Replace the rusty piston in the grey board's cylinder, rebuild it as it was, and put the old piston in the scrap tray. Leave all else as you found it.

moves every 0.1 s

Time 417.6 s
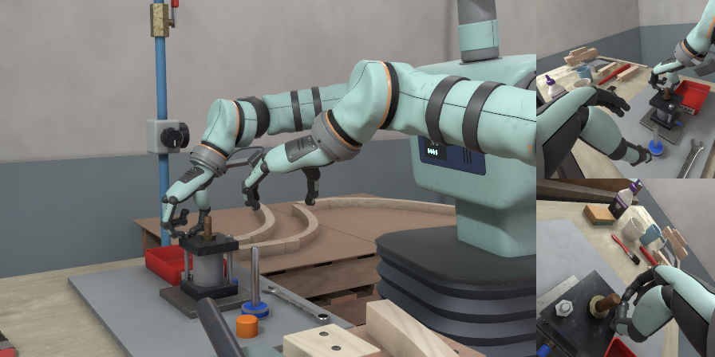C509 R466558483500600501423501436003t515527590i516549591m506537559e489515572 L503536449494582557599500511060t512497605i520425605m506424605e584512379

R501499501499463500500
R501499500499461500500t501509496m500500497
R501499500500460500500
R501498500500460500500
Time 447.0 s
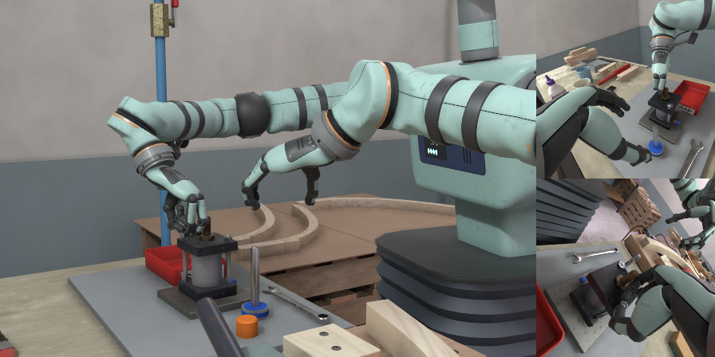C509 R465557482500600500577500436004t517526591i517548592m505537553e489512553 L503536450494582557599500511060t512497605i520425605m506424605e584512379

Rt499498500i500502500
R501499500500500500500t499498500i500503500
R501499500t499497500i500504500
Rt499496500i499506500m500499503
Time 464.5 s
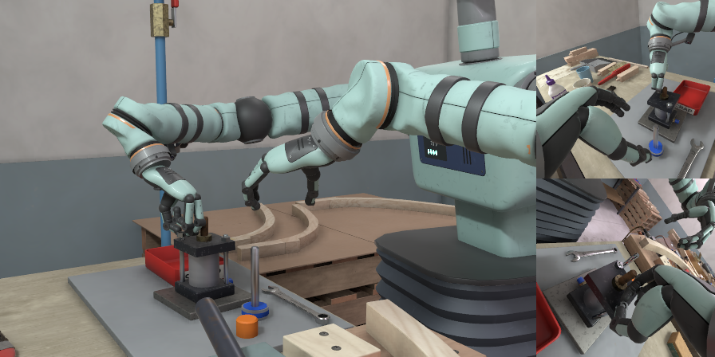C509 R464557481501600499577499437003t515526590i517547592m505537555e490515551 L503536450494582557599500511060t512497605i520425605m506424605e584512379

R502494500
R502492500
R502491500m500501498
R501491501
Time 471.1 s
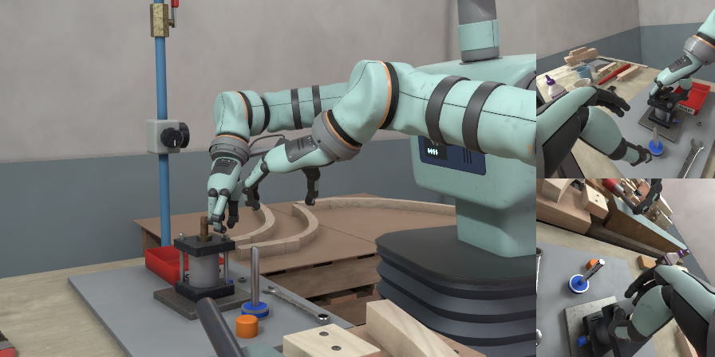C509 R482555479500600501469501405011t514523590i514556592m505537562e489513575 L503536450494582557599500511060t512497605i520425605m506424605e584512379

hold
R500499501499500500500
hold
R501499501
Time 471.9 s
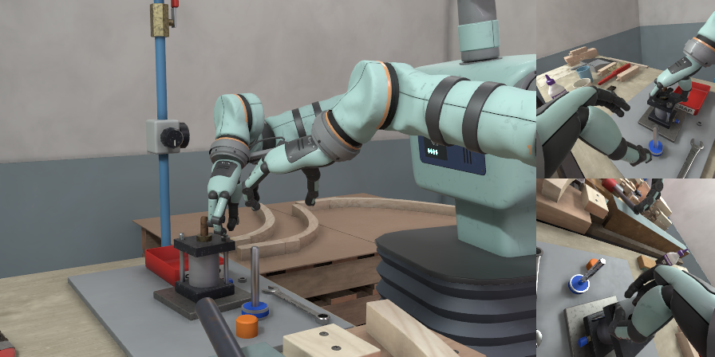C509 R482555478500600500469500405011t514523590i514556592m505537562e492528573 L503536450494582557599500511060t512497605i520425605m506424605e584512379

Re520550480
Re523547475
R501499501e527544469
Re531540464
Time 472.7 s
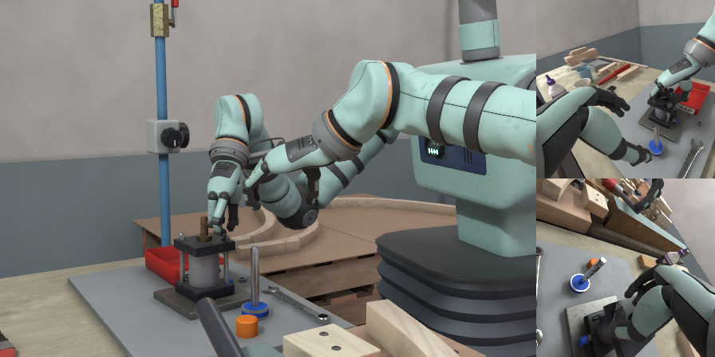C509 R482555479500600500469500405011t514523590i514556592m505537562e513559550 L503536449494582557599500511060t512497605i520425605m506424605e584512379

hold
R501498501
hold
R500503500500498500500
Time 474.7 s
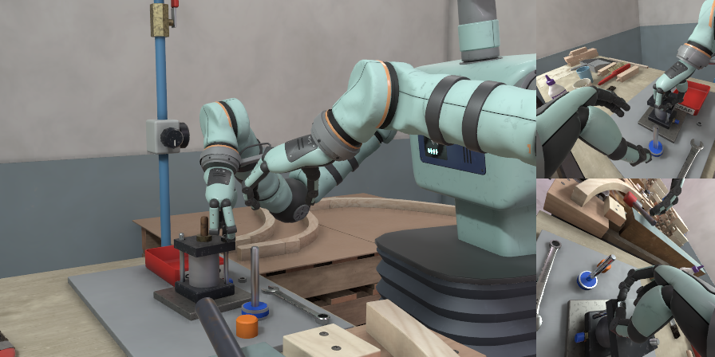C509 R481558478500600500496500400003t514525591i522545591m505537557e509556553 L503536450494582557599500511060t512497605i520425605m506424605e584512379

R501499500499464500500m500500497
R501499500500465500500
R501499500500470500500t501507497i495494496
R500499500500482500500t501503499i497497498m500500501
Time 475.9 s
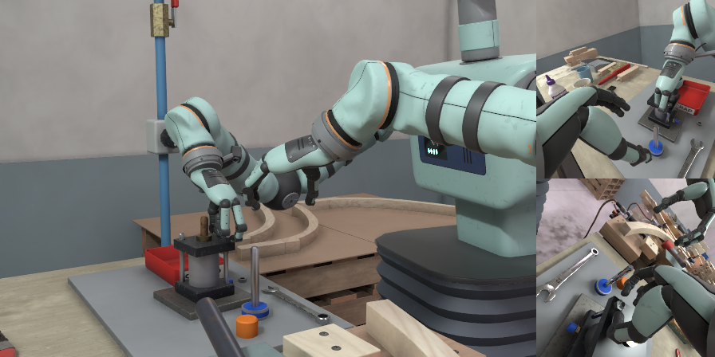C509 R481558478500600500545500411014t514519591i520555592m505537560e504548550 L503536449494582557599500511060t512497605i520425605m506424605e584512379

Rt500504500i496501500
Ri497500500
hold
hold
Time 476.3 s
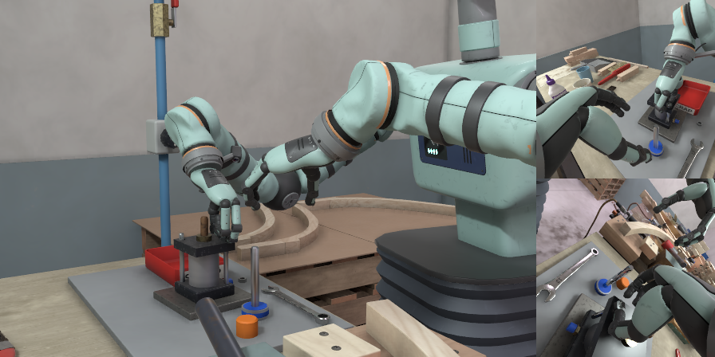C509 R481558478500600500545500411011t514523591i515556592m505537562e504548550 L503536449494582557599500511060t512497605i520425605m506424605e584512379

hold
hold
R501499502
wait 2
R500498502500514500500
R500497502500528500500
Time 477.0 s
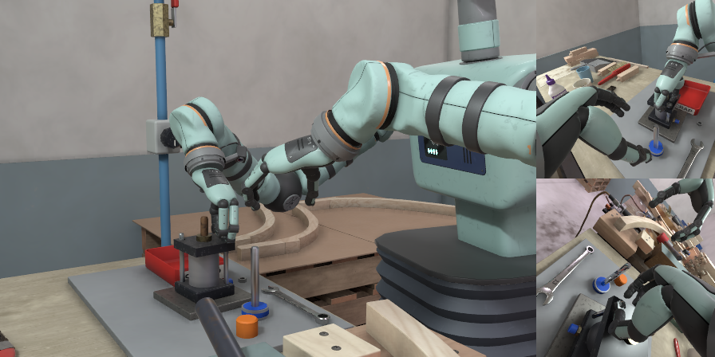C509 R481558478500600500531500405011t514523591i515556592m505537562e505550551 L503536449494582557599500511060t512497605i520425605m506424605e584512379

R501498503500536500500e511516509
R501499503500539500500t501502500i500497500
R501499502500537500500t501504500i500495500
R501500502500531500500i500495500e509510501
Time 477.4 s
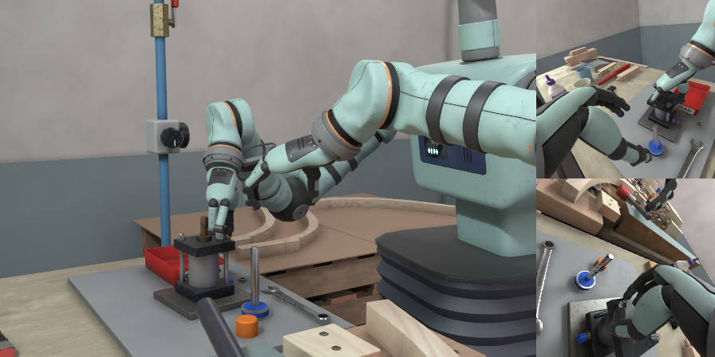C509 R481558479500600500476500403007t515525591i515552592m505537562e509556555 L503536450494582557599500511060t512497605i520425605m506424605e584512379

R501500502499518500500t500504500i500494500
Rt500498499i501494499
Ri501494499
R501499500501498500500t500501498i500498498
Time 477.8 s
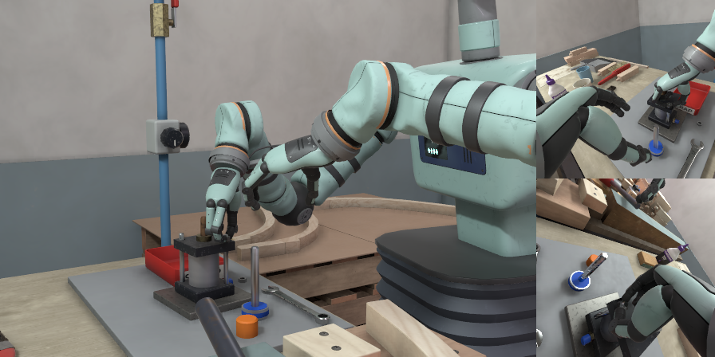C509 R481558478500600500467500406006t515524590i515548592m505537562e511558555 L503536449494582557599500511060t512497605i520425605m506424605e584512379

R501498501501487500500t500506498i501495497m500500498
R502498502500473500500t501509496i502493495m500500497
R502498501499464500500e491490496
R501498501499461500500t501509496i501491495m500500497
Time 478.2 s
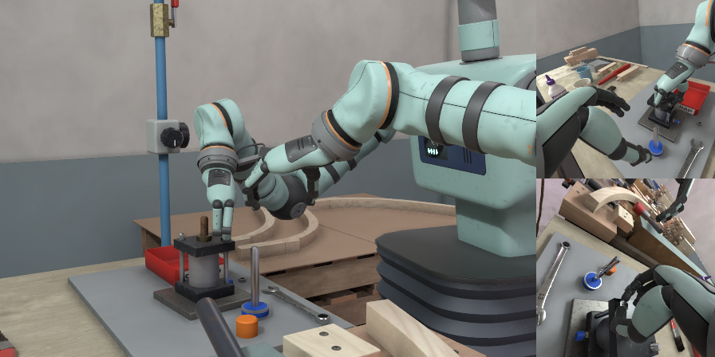C509 R481558479500600500509500400003t514526590i517548591m505537559e508554555 L503536450494582557599500511060t512497605i520425605m506424605e584512379

R501498500499463500500m500500497
R501498500499469500500t501507498i501493497m500500498
R501498500500482500500t500503499i501498499m500500501
R501499501500494500500t499500500i501501500
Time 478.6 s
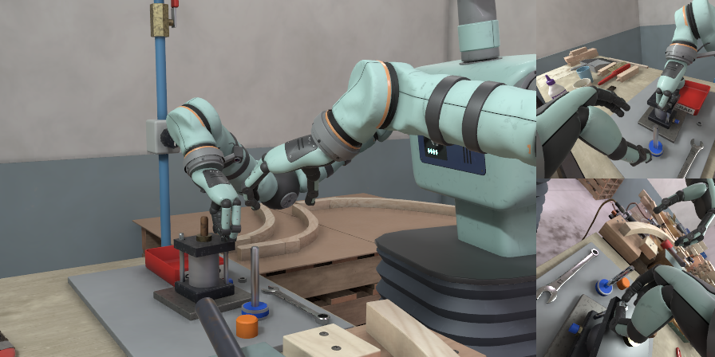C509 R482558478500600500544500410004t515526590i516547592m505537558e503548552 L503536450494582557599500511060t512497605i520425605m506424605e584512379

R501499501t499499499i500502499
Rt499498500i500502500m500500501
Rt499497500i500503500
Rt499496500i500504500
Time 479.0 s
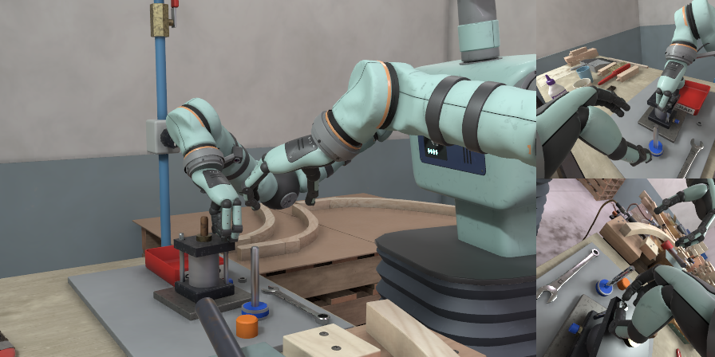C509 R482558478500600500544499410008t514523590i516551591m505537559e503548552 L503536449494582557599500511060t512497605i520425605m506424605e584512379

hold
Rt500499500i499504500m500500501
Rt501502500m500500502
R500498501500503500500m500500503e503502497
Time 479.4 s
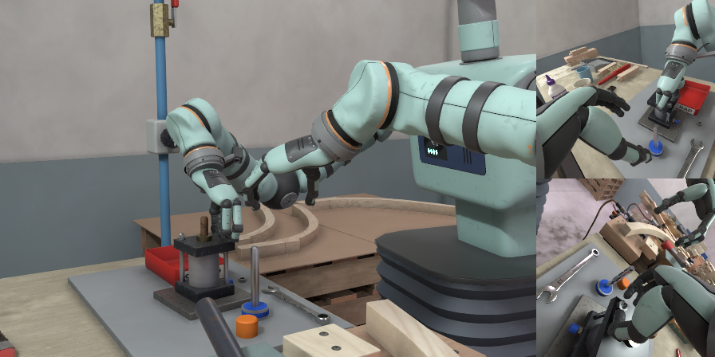C509 R482558478500600500544500410011t514522590i515555591m505537560e503548552 L503536449494582557599500511060t512497605i520425605m506424605e584512379

R500498501500517500500i499501500e507509502
R500498502501533501500
R500498503501544501500e511517510
R500498503500549500500t500503500i500497500
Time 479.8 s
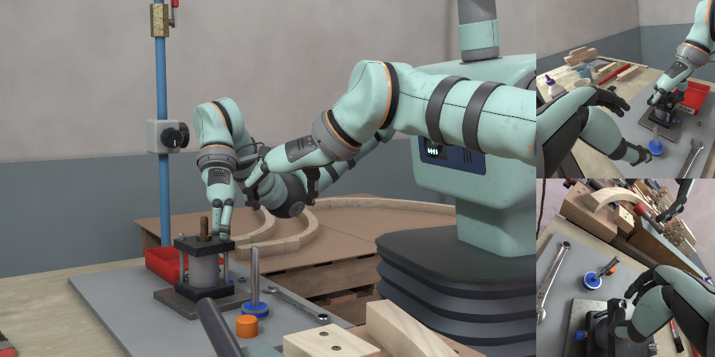C509 R481558479500600501492501400010t515523590i514555591m505537562e507554555 L503536450494582557599500511060t512497605i520425605m506424605e584512379

R501499502499546500500t500505500i500495500e512514502
R501500502500539500500i501495500
R500500501500523500500i501495500
Rt500497500i501495500
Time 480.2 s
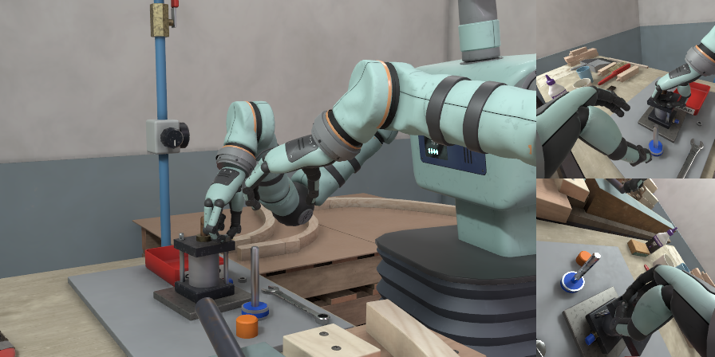C509 R481558479500600500448500414004t514526591i515550592m505537562e511558555 L503536449494582557599500511060t512497605i520425605m506424605e584512379

R501499501500501500500i500495500
R501499501500498500500t500500499i500499499
R501498501500483500500t501505498i501496497m500500498
R501498501500467500500t501509497i502493496m500500497e493493503
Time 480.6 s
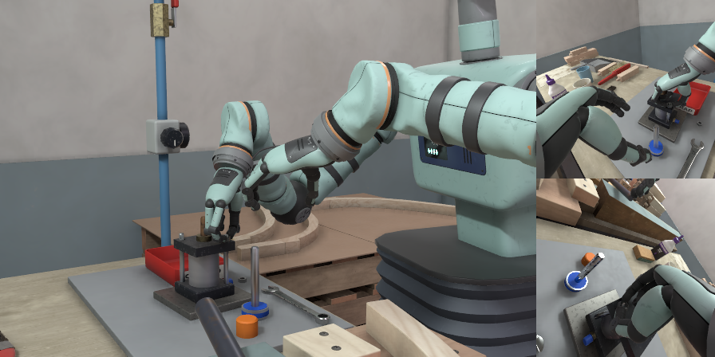C509 R481558479500600501464501407004t515525590i516548591m505537561e510557556 L503536449494582557599500511060t512497605i520425605m506424605e584512379

R501499501500456500500i502493496
R501499501499451500500t500509496i501491496m500500497e488485494
R501499500499453500500t501509496m500500497
R501498500499460500500t501507497i500493497m500500498
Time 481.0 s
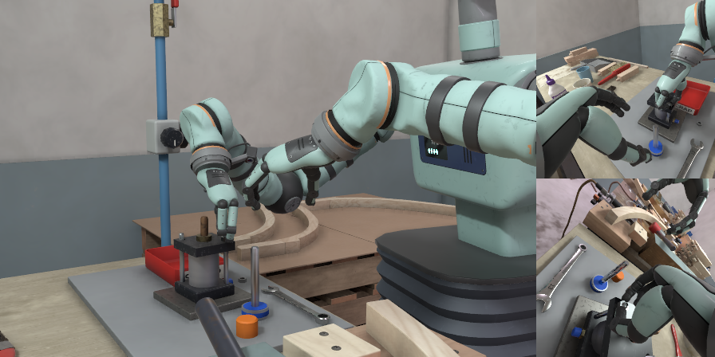C509 R482558478500600500524500403004t515526590i516547591m505537558e505551554 L503536450494582557599500511060t512497605i520425605m506424605e584512379

R501498500499476500500t500503499i501498499m500500501
R500499500500491500500t499500500i502501500
Rt499499500i501502500m500500502
Rt499498500i500503500
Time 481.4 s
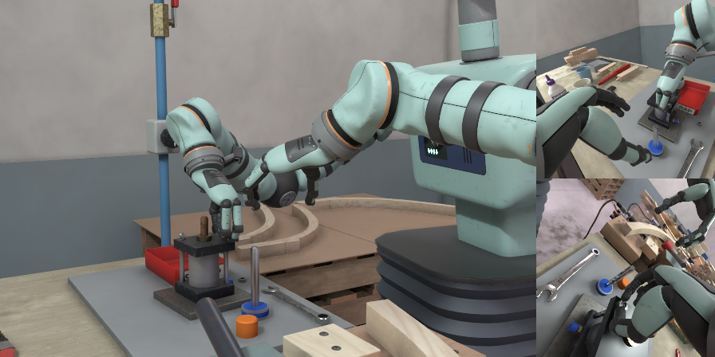C509 R481558478500600500545500411005t515525590i517549592m505537559e503548552 L503536450494582557599500511060t512497605i520425605m506424605e584512379

Rt499497500i500503500
Rt499496500i500504500
hold
Rt500499500i499504500m500500501
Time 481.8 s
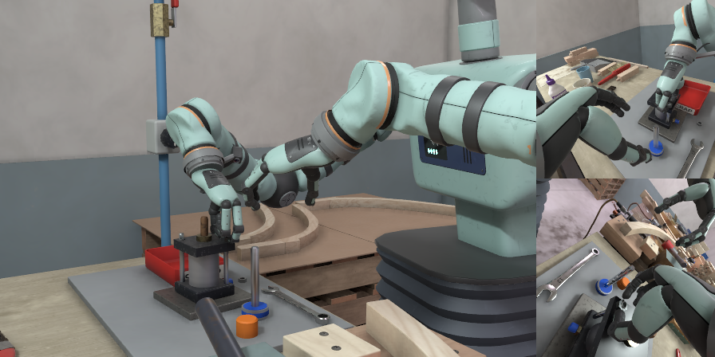C509 R481558478500600500545500411011t514521590i517553591m505537559e503548552 L503536449494582557599500511060t512497605i520425605m506424605e584512379

R501498502t501502500m500500502
R501498502500503500500i498502500m500500502e503503498
R501498502500517500500m500500502e507510503
R500497502500533500500
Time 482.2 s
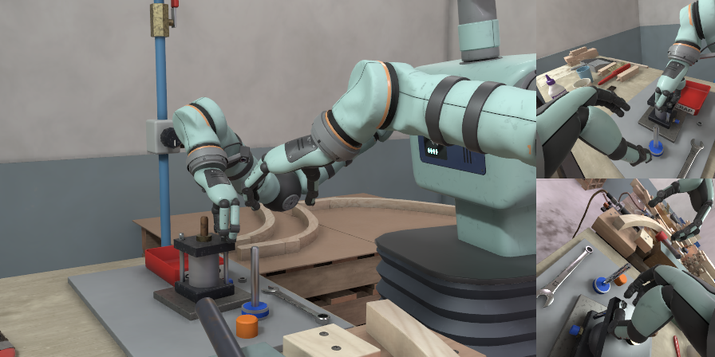C509 R481558478500600500528500404010t515523590i515555591m505537562e504550553 L503536449494582557599500511060t512497605i520425605m506424605e584512379

R500498502500544500500e511517511
R500499502500549500500t500503500i500497500
R500499502500547500500t500505500i500495500e511513502
R501500502500540500500
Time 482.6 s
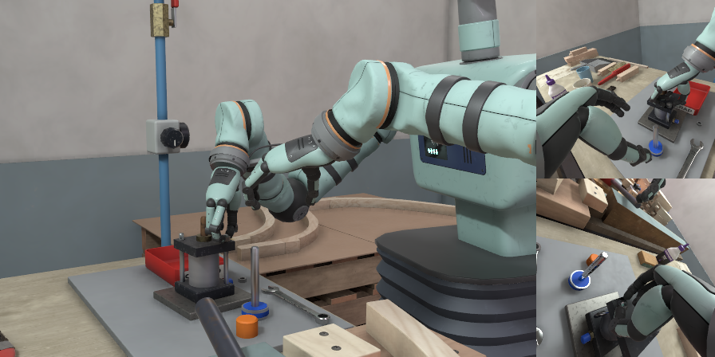C509 R481558479500600500460500409006t515526591i515552592m505536562e509556556 L503536450494582557599500511060t512497605i520425605m506424605e584512379

R501499501500523500500i501495500
Rt500497500i501495500
R500499501500501500500i501495500
R500499501500497500500t500501499i500499499
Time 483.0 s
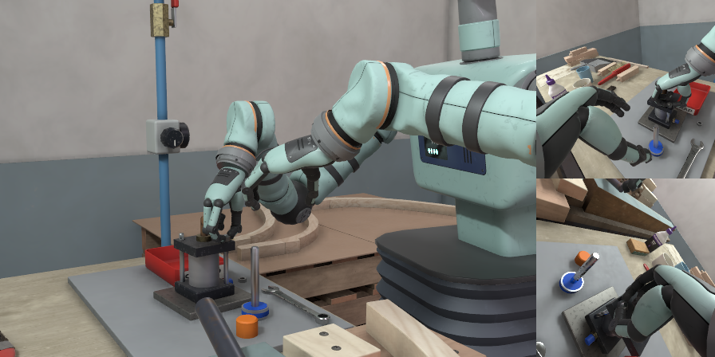C509 R481558479500600500448500415005t515525591i516549592m505536562e510557556 L503536449494582557599500511060t512497605i520425605m506424605e584512379

R501499501500483500500t500505498i500496497m500500498
R502499501500467500500t501508497i501494496m500500497
R501499501499456500500t500506497i501495497e491490499
R501498501499451500500t500506497i501494497m500500497
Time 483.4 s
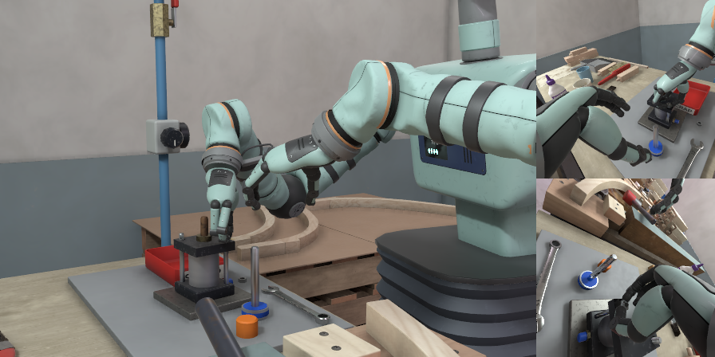C509 R481558479500600501498501400004t515526590i515548591m506537559e507554557 L503536450494582557599500511060t512497605i520425605m506424605e584512379

R501498500499453500500t500507497m500500497e488483488
R501498500499460500500t501505498i501495497m500500498
R501498500499476500500t500502499i500498499m500500501
Rt500499500i500501500
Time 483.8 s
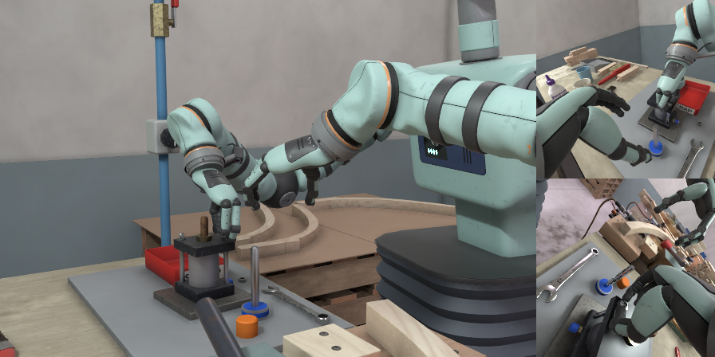C509 R481558478500600499544500410004t516526590i515548591m506537558e503548553 L503536450494582557599500511060t512497605i520425605m506424605e584512379

Ri500502500
Rt499498500i500503500m500500501
Rt499497500i500503500
Rt499496500i499503500
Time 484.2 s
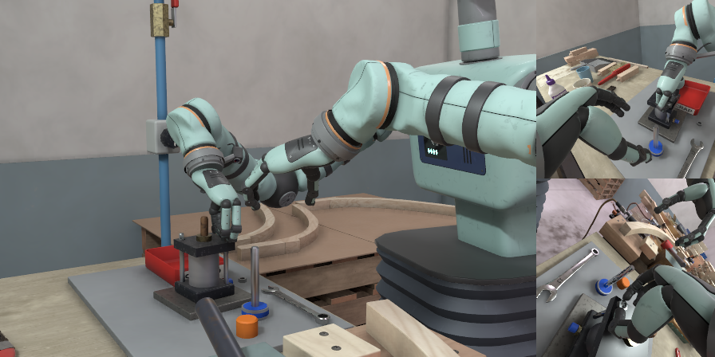C509 R481558478500600499544500410008t515523590i515551591m506537559e503548553 L503536449494582557599500511060t512497605i520425605m506424605e584512379

hold
Rt500499500i499504500m500500501
Rt500502500m500500502
Rm500500503
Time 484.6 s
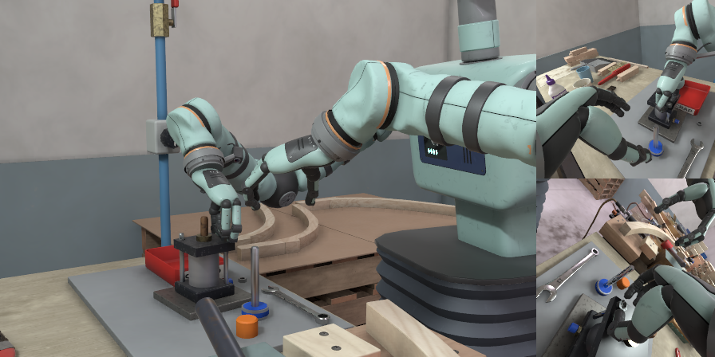C509 R481558478500600500544500410011t514522590i515555591m506536560e503548553 L503536449494582557599500511060t512497605i520425605m506424605e584512379

hold
hold
R501498501501512500500
R501497501501526500500e507511507
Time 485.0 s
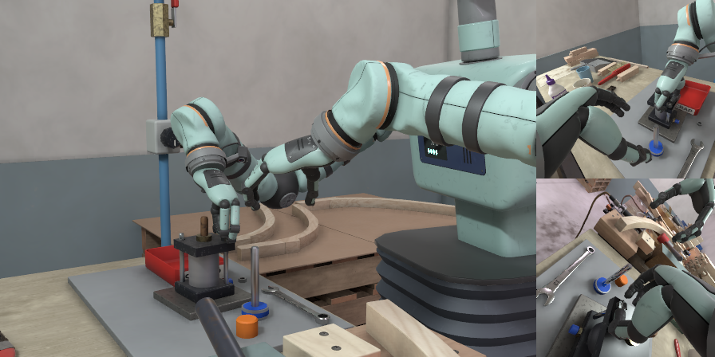C509 R481558478500600501532501405010t514523590i514556591m506536562e503548553 L502536449494582557599500511060t512497605i520425605m506424605e584512379

R500496502500534500500
R500497502500538500500e509513508
R501499502500540500500
R501500501500540500500t500503500i500498500e509511502
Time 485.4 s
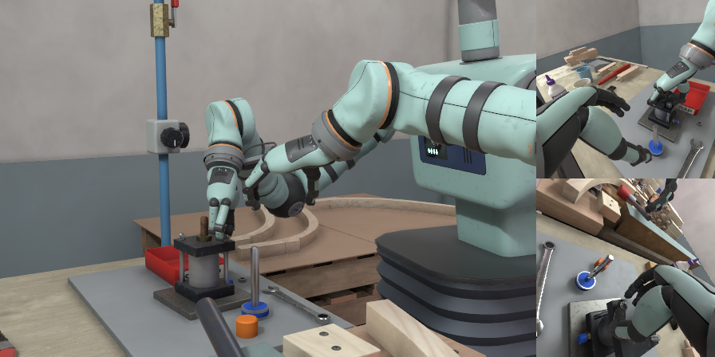C509 R481558478500600501475501403010t514523590i514556591m506536562e507554557 L503536450494582557599500511060t512497605i520425605m506424605e584512379

R500500501500536500500t500505500i500496500
R501500501500530500500
R501499501499517500500t500499500i500496500
Rt500498500i500496500
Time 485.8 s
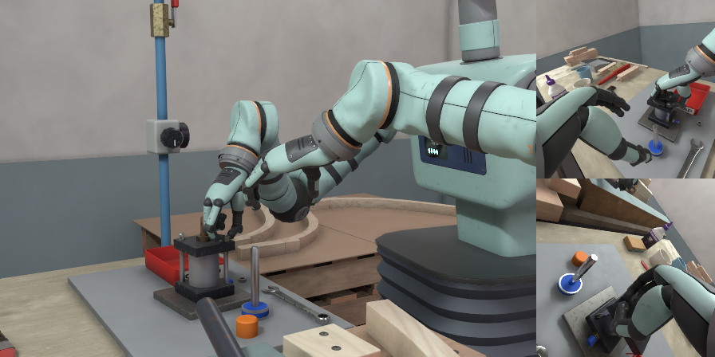C509 R481558479500600499442500418006t514525591i515551591m506536562e509556556 L503536450494582557599500511060t512497605i520425605m506424605e584512379

R501499501500501500500i500496501
R501499501501498500500i500495500
R501499501500487500500i500495500
R501499501500475500500t500501500i500499499e497497503
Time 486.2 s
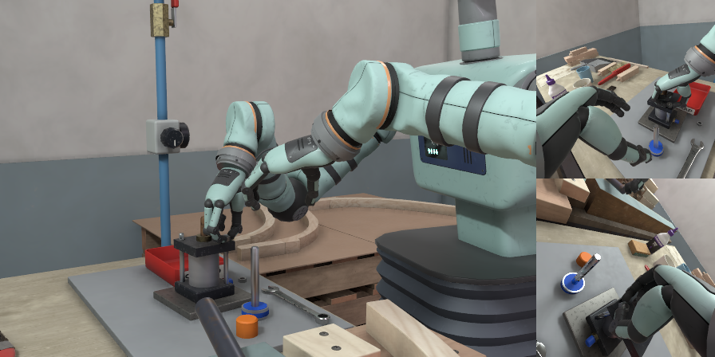C509 R481558478500600500454500411006t514524591i515547592m506536562e509556557 L503536449494582557599500511060t512497605i520425605m506424605e584512379

R501498501500466500500t501505498i501497497m500500499
R501498501499461500500t501508497i501494496m500500497
R500498501499460500500t501509496i502492495e492489495
R500498500499461500500t500510496i502491496m500500497
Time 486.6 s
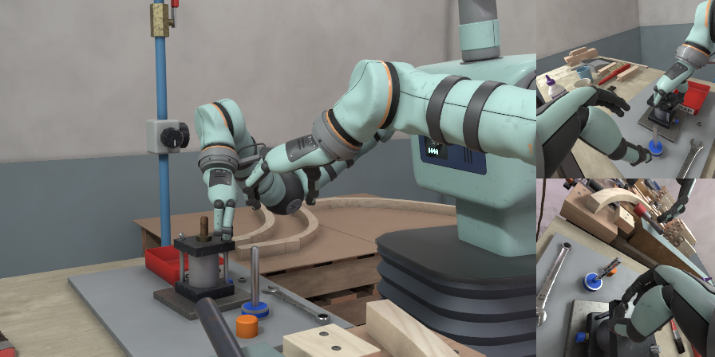C509 R482558478500600500509500400004t517525591i516547591m506537559e506552557 L503536450494582557599500511060t512497605i520425605m506424605e584512379

R500498500500464500500m500500497
R500498500500469500500t498508497i500494497m500500498
R499498500500481500500t499503499i499499499m500500501
Rt500499500i500501500
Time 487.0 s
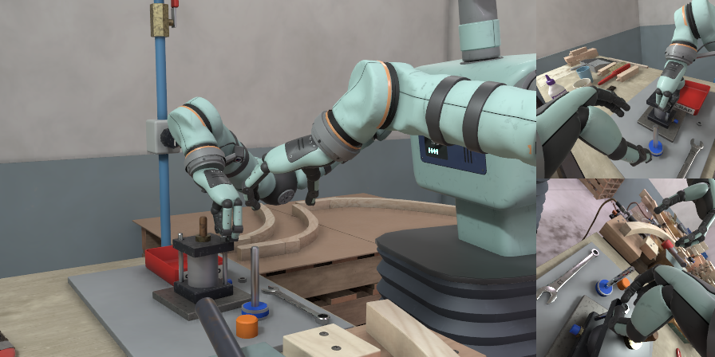C509 R482558478500600500545500410003t517525591i516546591m506536558e502547553 L503536449494582557599500511060t512497605i520425605m506424605e584512379

Rt500498500i500502500
Rt500497500i500503500
R501499501t499497500i499504500
Rt499496500i499504500e502503496
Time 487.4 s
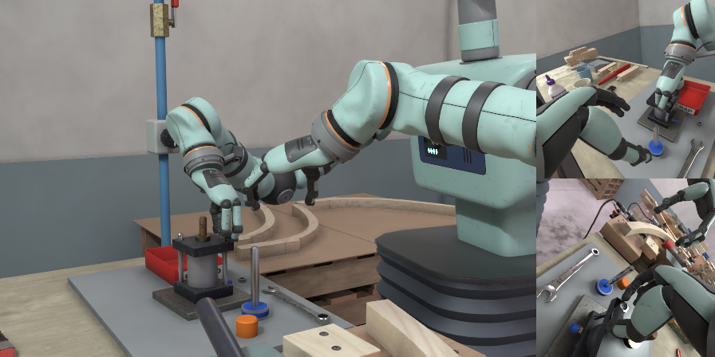C509 R481558478500600501545501410008t517522591i516550591m506537559e502546553 L503536449494582557599500511060t512497605i520425605m506424605e584512379

Rt499498500i499506500m500500501
Rt499501499i499505500m500500502
Ri499504500m500500503
R501498501500503500500t499502500
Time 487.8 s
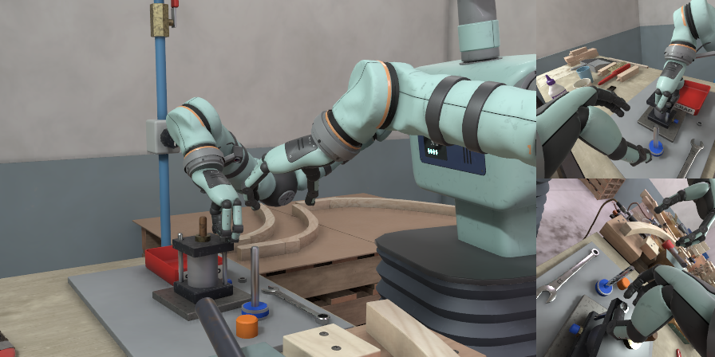C509 R482558478500600501544501410011t516522590i515555591m506536561e502547552 L503536449494582557599500511060t512497605i520425605m506424605e584512379

R501498502500517500500t499501500
R500498502500533500500
R500497502500544500500e511516511
R500498502500549500500t500503500i500498500
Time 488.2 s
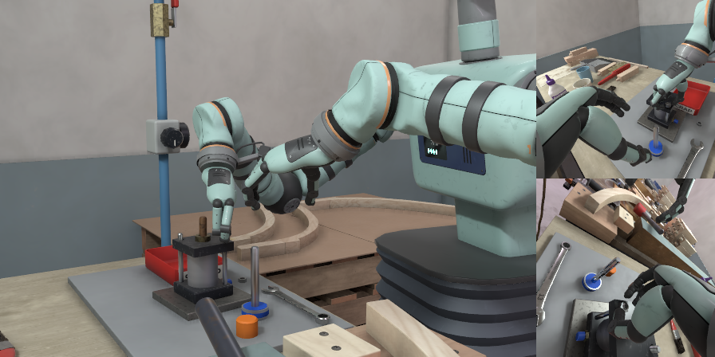C509 R481558478500600501492501400011t515523590i515556591m506537562e505552557 L503536450494582557599500511060t512497605i520425605m506424605e584512379

R500499502500547500500t500505500i500495500e510512503
R500500502500540501500
R501500501500523501500i500495500
Ri501495500
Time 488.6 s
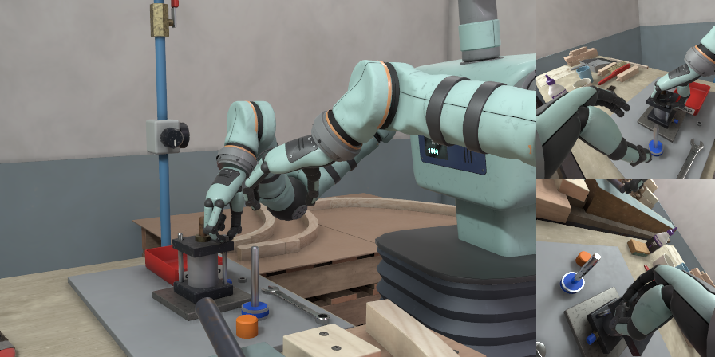C509 R481558478500600500448500415004t515527591i515550591m506537562e508555557 L503536449494582557599500511060t512497605i520425605m506424605e584512379

Rt499497500
R500498501500497500500t500499499i500499499
R501499501500483500500t500502498i500497498m500500499
R501499501500467500500t501506497i501494496m500500497e495495503
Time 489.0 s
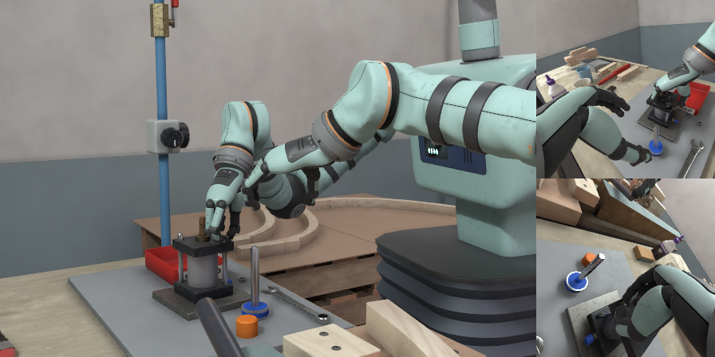C509 R481558478500600501464501407004t515526590i515549591m506537562e508555558 L503536449494582557599500511060t512497605i520425605m506424605e584512379

R501498501499456499500t500507497i501493496
R501498501499451499500t500507497m500500497e490486493
R501498501499453500500t500509497i502491496m500500497
R501498500499460500500t500507498i501493497m500500498
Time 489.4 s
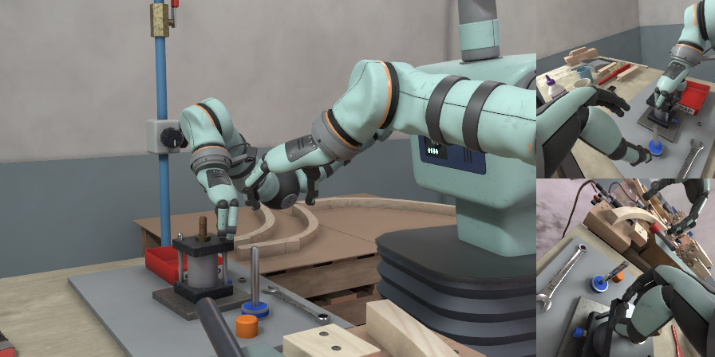C509 R482558478500600500531500405003t516527590i516548591m506537558e504549556 L503536450494582557599500511060t512497605i520425605m506424605e584512379

R501498500500476500500t500502499i500498499m500500501
Rt500500499i500501499
R500499500500499500500t500499499i500502499
Rt499498500i500503500
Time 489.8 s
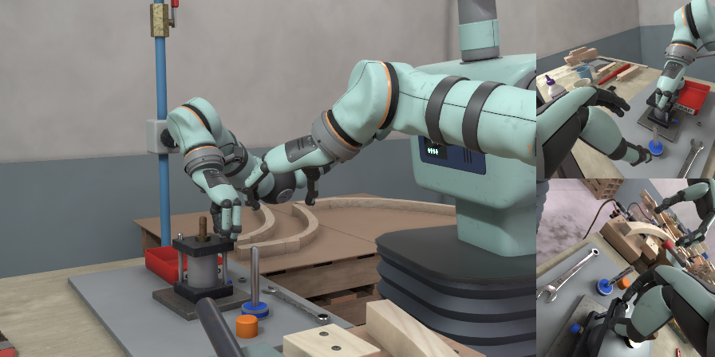C509 R481558478500600500544500410005t516525590i516549591m506537559e502546554 L503536450494582557599500511060t512497605i520425605m506424605e584512379

Rt499497500i499504500
Rt499496500
Rt499497500
R501498501500503500500t499499500i499503500m500500501
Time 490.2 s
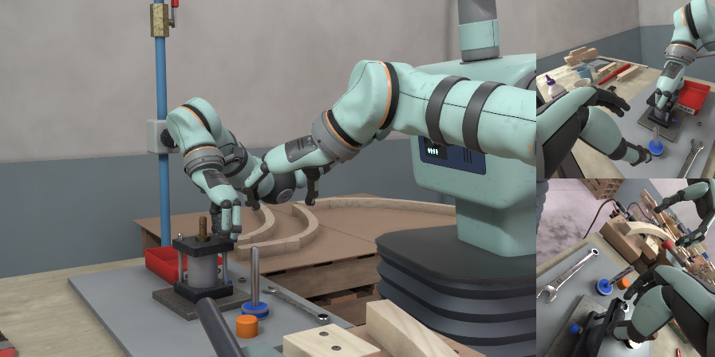C509 R482558478500600500544500410011t515521590i515553591m506537559e502546554 L503536449494582557599500511060t512497605i520425605m506424605e584512379

R501497501500517500500t499501501m500500502e505509503
R500497502500533500500i500503501m500500503
R500498502500544500500e510516512
R500499503500549500500t500503500i500498501
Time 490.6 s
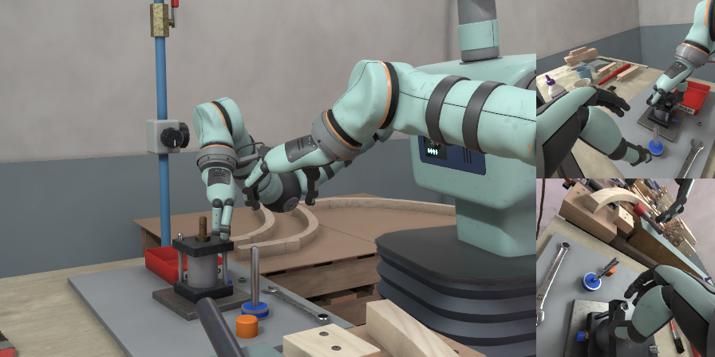C509 R481558478500600501502501400011t514523591i515556591m506537562e505551558 L503536449494582557599500511060t512497605i520425605m506424605e584512379

R501499502500546500500t500505500i500495500e508511504
R501500502500539500500t500505500
R500499501500523500500i501495500
R500499501500508500500
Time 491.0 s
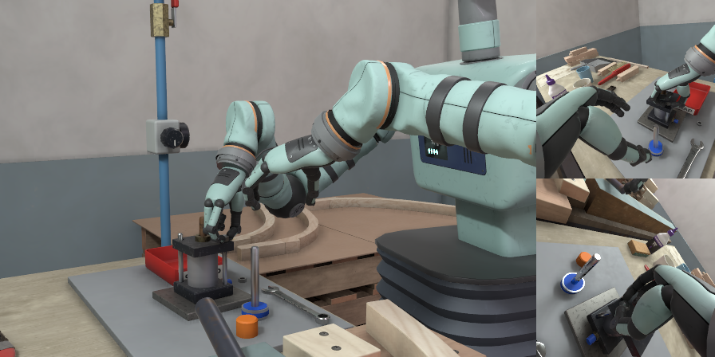C509 R481558478500600500448500415004t514527591i515550592m506537562e507554558 L503536449494582557599500511060t512497605i520425605m506424605e584512379

Rt500499500i500501500
R501499502500497500500t500500498i500498498
R501499501500483500500t501503497i501495497m500500498
R501499500500467500500t501506497i502492496m500500497e496496501
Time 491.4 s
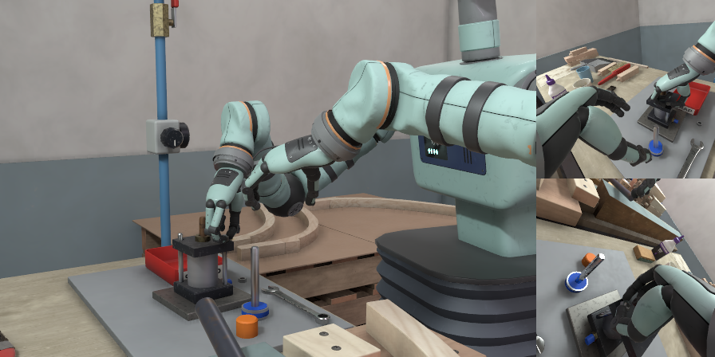C509 R481558478500600501463501407003t515527589i515550591m506537561e507554559 L503536449494582557599500511060t512497605i520425605m506424605e584512379

R501498501499456500500t500504498i501493497
R501498501499451500500t500506498m500500497e491487492
R500497500499453500500t500506497m500500497
R500497500499460500500t500505498i501496498m500500498
